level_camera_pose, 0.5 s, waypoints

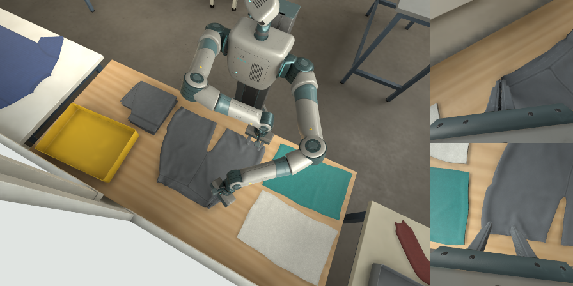R 226 1099 445, -2 100 -3, -88 0 47, 54. L -10 1157 137, -44 84 -32, -59 0 81, 4. Base. Camera 1986, 1 92 38, 100 -1 0
R556775361498600497412500547054 L497789284456584468441500581004 B500500500

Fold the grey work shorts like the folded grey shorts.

R571777363500600500413500549054 L497789284456584468442500581002
